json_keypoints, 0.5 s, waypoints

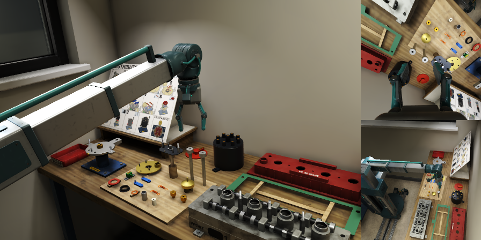R -31 -786 226, 0 0 -100, 82 58 0, 58. Base. Camera -609 -66 587, 62 -71 -34, -77 -63 -8
{"arm": {"points": [-31.0, -786.4, 346.1, -63.1, -809.1, 226.2, 0.8, -763.7, 226.1]}, "base": [0.0, 0.0, 0.000]}

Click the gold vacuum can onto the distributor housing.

{"arm": {"points": [-25.2, -720.2, 244.1, -64.6, -718.5, 124.2, 13.8, -721.8, 124.1]}}
